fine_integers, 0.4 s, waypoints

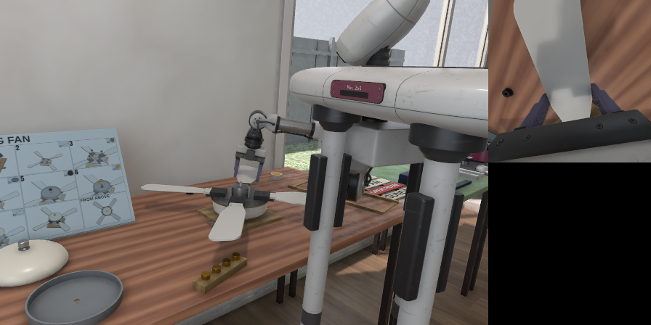R 699 85 86, 9 12 -99, -50 -86 -15, 76. Base. Camera -510 637 490, 88 -39 -25, -40 -92 4
69924,8479,8641,-28990,7812,-804,7583,0,0,0

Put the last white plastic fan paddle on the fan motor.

69842,8518,8639,-28981,7810,-768,9583,1,-1,-1
